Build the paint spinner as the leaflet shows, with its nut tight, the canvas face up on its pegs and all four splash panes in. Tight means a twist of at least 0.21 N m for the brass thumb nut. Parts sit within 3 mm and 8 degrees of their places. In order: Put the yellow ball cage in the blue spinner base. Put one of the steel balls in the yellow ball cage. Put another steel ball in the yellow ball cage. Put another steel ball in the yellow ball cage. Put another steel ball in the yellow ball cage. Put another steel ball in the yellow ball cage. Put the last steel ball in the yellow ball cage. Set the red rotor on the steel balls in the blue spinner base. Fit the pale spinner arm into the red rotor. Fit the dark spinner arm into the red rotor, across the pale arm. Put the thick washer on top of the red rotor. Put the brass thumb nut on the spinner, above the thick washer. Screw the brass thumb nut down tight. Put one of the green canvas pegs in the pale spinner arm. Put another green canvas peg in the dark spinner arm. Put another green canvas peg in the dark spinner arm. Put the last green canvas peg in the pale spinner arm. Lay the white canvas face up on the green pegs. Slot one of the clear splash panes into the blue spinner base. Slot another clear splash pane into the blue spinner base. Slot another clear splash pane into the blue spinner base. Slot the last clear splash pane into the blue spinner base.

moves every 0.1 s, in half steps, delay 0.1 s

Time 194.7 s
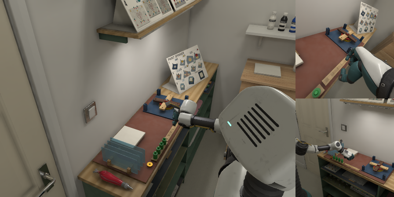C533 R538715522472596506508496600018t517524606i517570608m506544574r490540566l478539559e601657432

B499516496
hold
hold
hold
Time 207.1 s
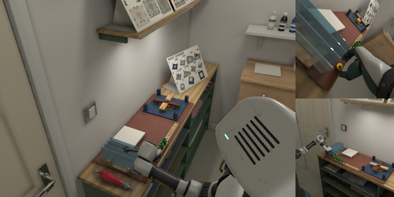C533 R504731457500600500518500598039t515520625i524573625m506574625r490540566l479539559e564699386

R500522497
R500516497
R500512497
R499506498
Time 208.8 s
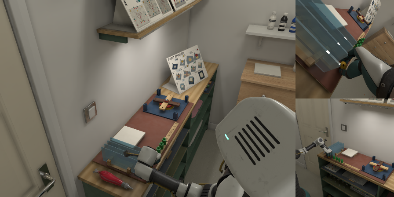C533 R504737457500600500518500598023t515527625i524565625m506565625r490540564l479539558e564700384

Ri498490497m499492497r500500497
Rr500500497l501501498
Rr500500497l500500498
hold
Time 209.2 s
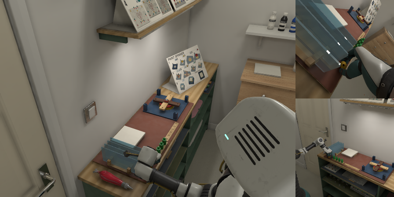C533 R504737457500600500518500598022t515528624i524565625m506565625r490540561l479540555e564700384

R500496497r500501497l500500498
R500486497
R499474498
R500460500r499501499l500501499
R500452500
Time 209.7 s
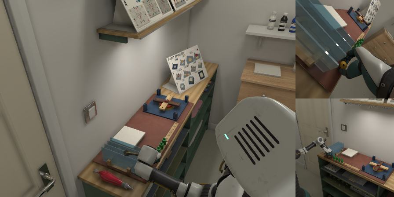C533 R504735456500600500518500598022t515528624i524565625m506565625r491541558l479540553e564700385

R499438498
R498428497t501518495r500501499l500501499
R500420497
R500416497
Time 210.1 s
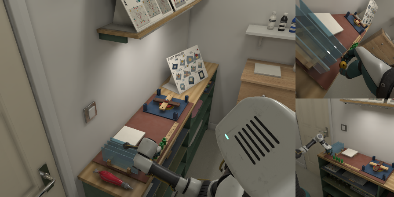C533 R504723457500600500519500598022t515528624i524565625m506565625r490542557l478541552e563698388

R499424498
R499442498
R500466497
R500486497
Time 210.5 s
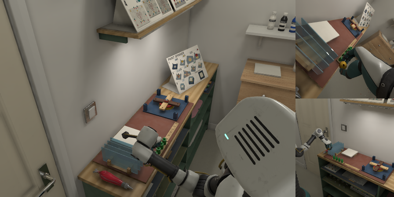C533 R504708457500600500518500598022t515528624i524565625m506565625r490542556l478542551e560696393

hold
hold
B500499500
B500495501
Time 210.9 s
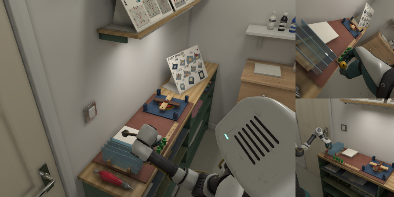C533 R504707457500600500518500598022t515528624i524565625m506565625r490542556l478542551e560695393

B500490502
B500484503
B501478505
B501473506
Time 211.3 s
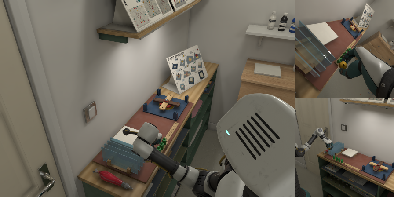C533 R505707460500600500518500598022t515528624i524565625m506565625r490542556l478542551e561695397

B501469507
Rt500517495r500501499 B500465507
B501461508
B501456509
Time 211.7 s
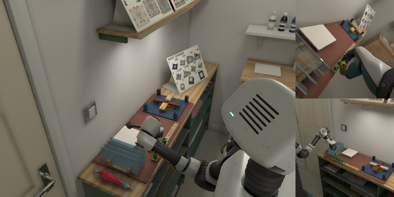C533 R507707472500600500516500599022t514528624i524565625m506565625r490543556l478542551e565695409

B501453510
B501451510
B501450511
B501448511
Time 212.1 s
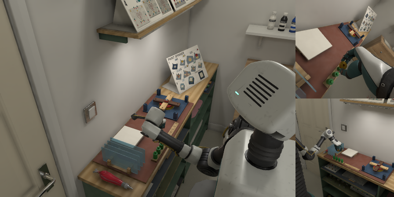C533 R511707490500600500513500599022t514528624i524565625m506565625r490543556l478542551e570695427

B501446511
B502446511
B502446512
B501446512
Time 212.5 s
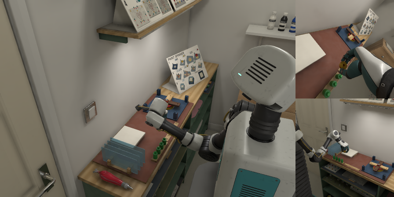C533 R514707509500600500510500600022t514528624i524565625m506565625r490543556l478542551e575695448

B501448511
B501450510
B501452510
B501455509
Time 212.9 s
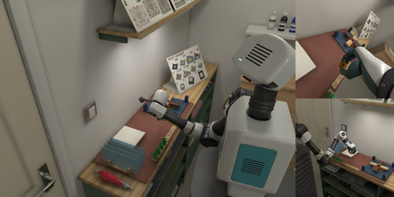C533 R517707528500600500506500600022t514528624i524565625m506565625r490543556l478542551e579695469

B501459509
B501462508
B501467507
B501471506
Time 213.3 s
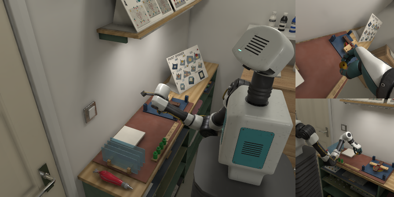C533 R518707543500600500504500600022t514528624i524565625m506565625r490543556l478542551e582695486

B500476505
B500481504
Rt502517495 B500486503
B500492502
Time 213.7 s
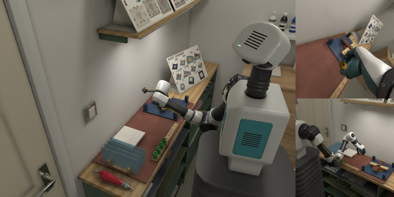C533 R519707551500600500502500600022t514528624i524565625m506565625r490543556l478542551e584695496

hold
hold
R502496506
R508498519500502500500
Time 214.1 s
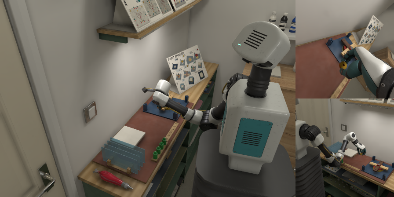C533 R519707552500600500502500600022t514528624i524565625m506565625r490543556l478542551e584695498

R513500533500504500500
R514500540500504500500
R516498549500506500500
R518498555500506500500
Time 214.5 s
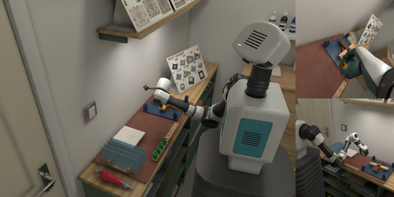C533 R521708559500600500505500600022t514528624i524565625m506565625r490543556l478542551e587693504

R522498567500506500500
R524498573500508500500
R526498579501508502500
R525498580501508502500
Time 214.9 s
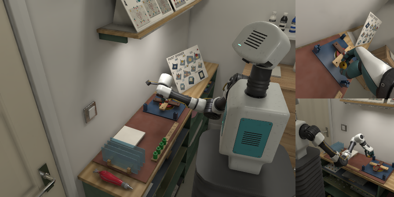C533 R526708574500600499510501599022t514528624i524565625m506565625r490543556l478542551e592686515

R523498571502508499500
R520498564502508499500
R518498555501506502500
R517498548501506502500
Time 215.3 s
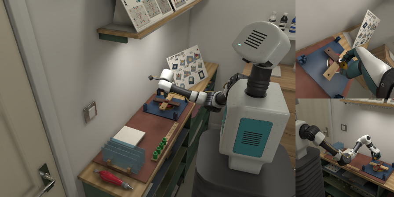C533 R530709590501600499515500599022t514528624i524565625m506565625r490543556l478542551e593680522

R514500540
R511504530502502499500
R507510515502502499500
R502512503
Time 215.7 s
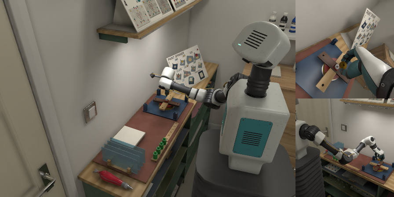C533 R533710598501600500518500598022t514528624i524565625m506565625r490543556l478542551e593677525

hold
R500500497
hold
hold
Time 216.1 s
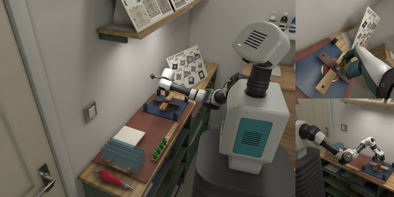C533 R533712598501600500518500598022t514528624i524565625m506565625r490543556l478542551e592677525

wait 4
R500498497
R500502497
R500506497
R500508497
R500508497
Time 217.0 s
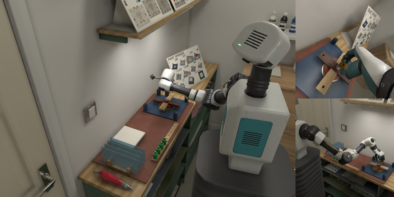C533 R533713598501600500518500598022t514528624i524565625m506565625r490543556l478542551e592678524

R500506497
R502506499503500500500
R502506499
R500506497
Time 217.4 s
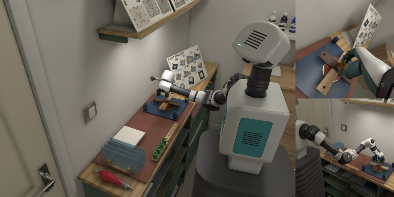C533 R533715598500600501518499598022t514528624i524565625m506565625r490543556l478542551e592678523

R500506497
R500508497
R502508496
R502506496502500499500
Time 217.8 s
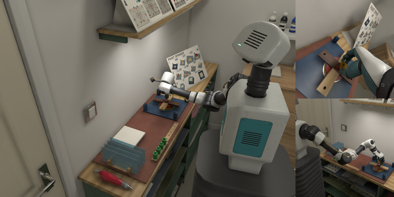C533 R533718598500600501518499598022t514528624i524565625m506565625r490543556l478542551e592679522

R500504497
R500502497
R500502497
R500502497t503517495i498489497m501491496
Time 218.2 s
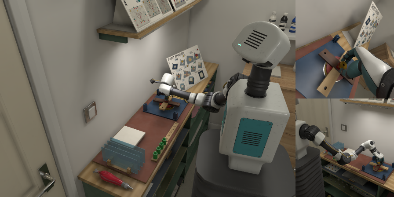C533 R533720598501600502518498598022t514528624i524565625m506565625r490543556l478542551e591680522

hold
R500494497
hold
hold
hold
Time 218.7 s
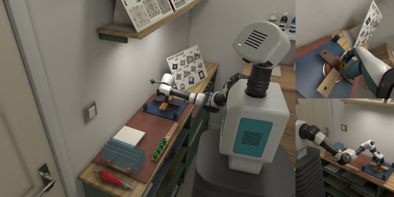C533 R533720598501600502518498598022t515528624i524565625m507565625r490543556l478542551e591680522

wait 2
R499496498498504501500t502520494i498487496m499490496
R499496498497510502500t503525492i498485495m499488495
R500496497498526501500t503526491m499487495
R500496497500542500500
R500496497500560500500t504525491
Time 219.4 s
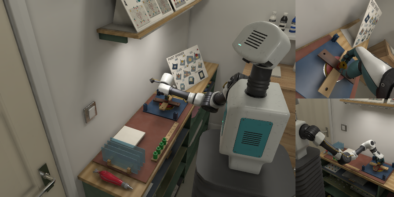C533 R533720598500600500527500596022t514528624i524564625m507565625r490543556l478542551e588680521

R500496497500570500500
R500496497499572498500t505524492m499488495
R500496497499568498500
R500496497500550500500
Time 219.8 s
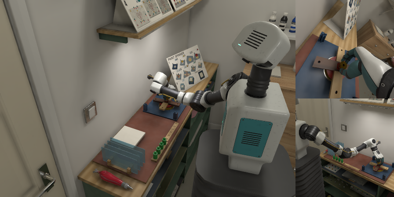C533 R533720598500600500568500574021t514528624i524564625m506564625r490543556l478542551e571675519

R500496497502526499500
hold
hold
hold
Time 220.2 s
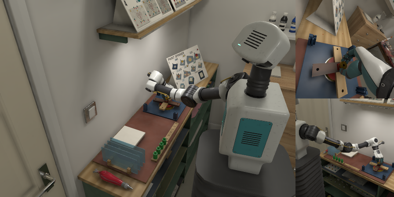C533 R533720598500600500583500556021t514528624i524564625m506564625r490543556l478542551e561668519

R500498497500496500500t502512497i499493498m500494498
R500500497500488500500t499500500i500499500m500499500
R500500497500474500500t500498500i500502500m500502500
R500498497500458500500t500497500i500503500m500503500
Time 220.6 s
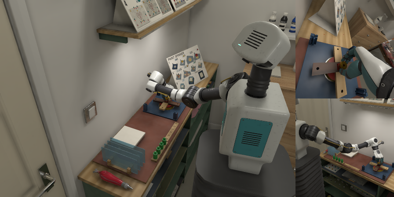C533 R533720599501600500580500561024t514527625i524565625m506565625r490543556l478542551e562670519

R503498498498434501500
R503498498500416503500
R503496498501406502500
R503494498500402500500r500498502l500499501
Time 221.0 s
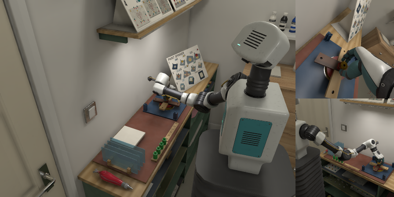C533 R533721599500600500541500591029t514524625i524568625m506568625r490543556l478542551e579679520

R503494498500398500500t501500500i500501500r500499503l501497503
R500496497500398503500r500499503l501498505
R500496497500398503500
R500494497498400501500m501501500r500499505l500500503
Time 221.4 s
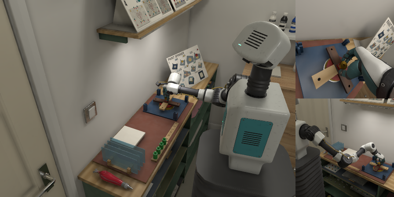C533 R533721598501600500470500595029t515524625i524569625m506568625r490541559l479539555e605675527

R500494497498410501500
R499494498500426503500r500500504l500500502
R500494500501432502500r500500502
R501494502501436502500r500500502l501500502
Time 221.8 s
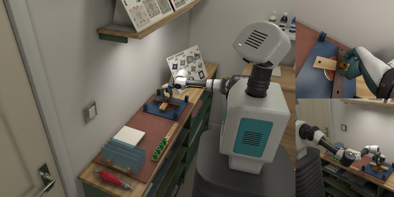C533 R533721598501600500420501560030t515524624i524569625m507569625r490541564l478539558e616662534

R501496502498438501500
R500496500500438500500r500500501
R499496496500440500500r500500501
R499496496500446500500
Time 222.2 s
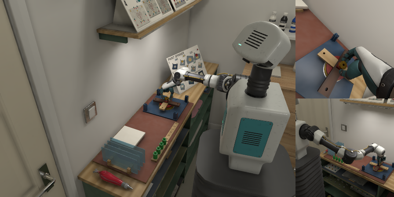C533 R533721599501600500402501519030t515524624i524569625m507569625r490540565l479539559e611659537

R500496497500450500500
R500496497501452502500
R501494494500458500500t500506500i500495500m500496500
hold
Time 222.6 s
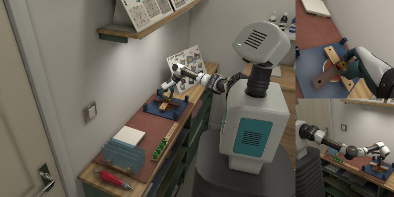C533 R533721599500600500401499483029t515525625i524569625m507569625r490540566l479539559e597660537

R501496494500504500500t500502500i500495500m500495500
R503496495502528499500t500504499i499498499m499500500
R505496496502544499500t501516496i499493498m499496498r500500498l500500499
R505496496500554500500t503527491i498488496m499491496r500500497l500500497
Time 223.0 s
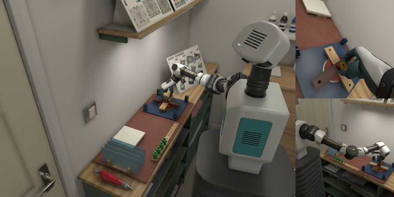C533 R533721599501600500401501490024t514526625i524566625m506565625r490540566l479539559e596660537

R502496496501560502500t505530489i498485495m500487495
R499496496501562502500i497484495r500500497l501500497
R499496496500564500500t505525492i497486496m500489496r500500497
R498496494498564501500t504521493i497487496m499491496r500500497l501501498
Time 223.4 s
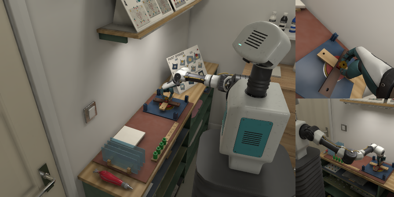C533 R533721599500600500405500533021t514529624i524565625m506564625r490540562l479539556e612659537

R499496496500564500500t505523492m499490496r500500497l500500498
R499496496500568500500t505524492m500490496l500500498
R498496497500576500500t505523492r500501497l500500498
R498496497500584500500m500491496l500501498
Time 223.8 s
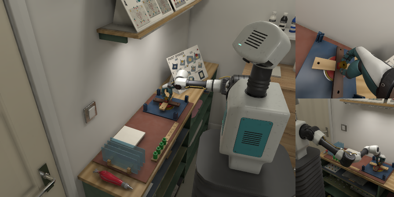C533 R533721599500600500431500573021t514529624i524565625m506564625r491540559l479539553e616662534

R498496497500594500500t504522493r499501498
R499496498502600499500
R499496498500604497500
R497496500499604498500i498488496m500492497r500502499l500501499
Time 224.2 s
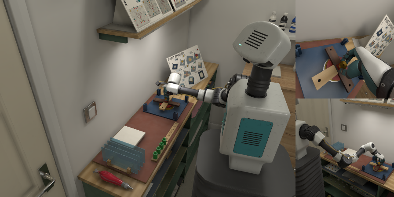C533 R533721599499600500492500600021t514528624i524565625m506564624r490541557l479540552e604676526

R497496500499602498500
R499496498500596497500
R498494497500584497500
R499494498499572498500t506524492
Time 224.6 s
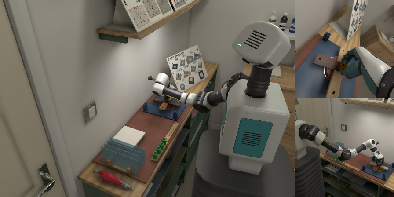C533 R533721599499600500559500581021t513528624i524564625m506564624r490543556l478541551e578678520

R499494498499560498500
R500494497499534498500
hold
hold
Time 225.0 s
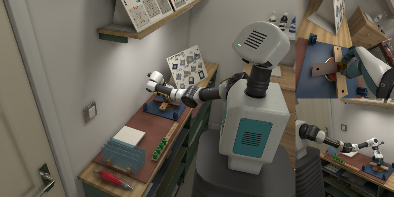C533 R533721599500600500582500557021t512528624i524564625m505564625r490543556l478541551e562669519

R503496498500500500500t508524492m500491496
hold
hold
hold
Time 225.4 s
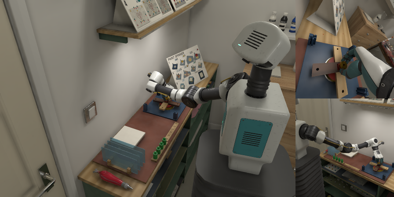C533 R533721598500600501582500557021t513528624i524564625m505564624r490543556l478541551e562669519

hold
R500496497500496500500t504512497i499494499m500496499
R499494496499490498500t500501500i500500501m500500501
R499494496497476500500t500498500i500502500m500502500
R500496497497458500500t500497499i500503499m500503499
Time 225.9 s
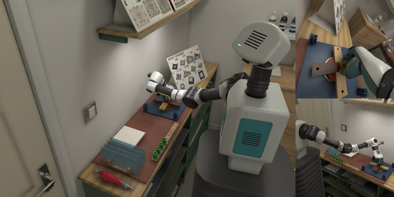C533 R533721598500600501581499559023t513527625i524565626m505564625r490543556l478541551e563670519

R502498496498436501500t500498499
R501496494500418500500t500499500i500501500
R502494493500406500500
R502496496500400500500r500499502l500499501
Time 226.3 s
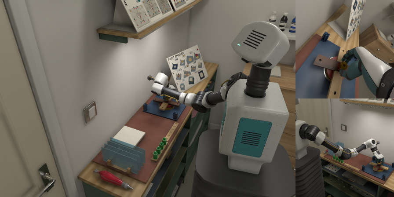C533 R533721599500600500549500587029t513524624i524568625m505567624r490543556l478541551e579679520

R502496496498398501500t501500500i500501500m501501501r500498504l500499503
R500496497498398501500t501501500r500499503l501498506
R500496497498400501500t501501500r500499506
R500496497498400501500t501501500m500501500l500500504
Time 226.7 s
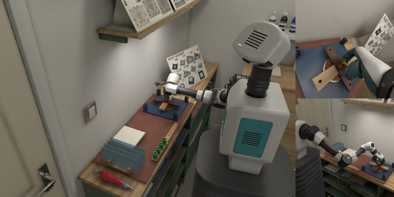C533 R533721598500600500478500597030t514524624i524568625m506568625r490541559l478540554e605675527

R500496497498410501500r500499505l500500503
R499494498500426503500r500500502
R500494500500434503500r500500501
R501496502500436500500
